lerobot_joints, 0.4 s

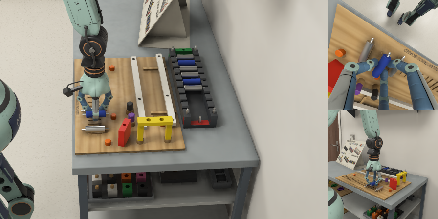R joints 5 25 135 2 16 -98, 339 -30 902, 0 0 -100, -2 100 0, 20, tips 0 -21 146, 13 10 145, -13 10 144. Torso joints 320. Base. Camera 340 -1303 1951, 13 77 -63, 99 -11 6
{"j1.pos": 5.1, "j2.pos": 25.4, "j3.pos": 134.7, "j4.pos": 1.8, "j5.pos": 16.0, "j6.pos": -98.1, "grip.pos": 14, "thumb_x.pos": 0.0, "thumb_y.pos": -20.8, "thumb_z.pos": 146.0, "index_x.pos": 12.9, "index_y.pos": 9.8, "index_z.pos": 144.5, "middle_x.pos": -13.4, "middle_y.pos": 10.1, "middle_z.pos": 144.2, "t1.pos": 320.0, "forward.pos": 0.0, "left.pos": 0.0, "turn_left.pos": 0.0}

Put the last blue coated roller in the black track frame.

{"j1.pos": 2.5, "j2.pos": 26.3, "j3.pos": 119.5, "j4.pos": 4.6, "j5.pos": 30.6, "j6.pos": -97.7, "grip.pos": 3, "thumb_x.pos": 0.0, "thumb_y.pos": -12.9, "thumb_z.pos": 142.8, "index_x.pos": 7.8, "index_y.pos": 4.3, "index_z.pos": 141.5, "middle_x.pos": -8.3, "middle_y.pos": 5.4, "middle_z.pos": 141.3, "t1.pos": 320.0, "forward.pos": -0.1, "left.pos": -0.1, "turn_left.pos": 0.0}
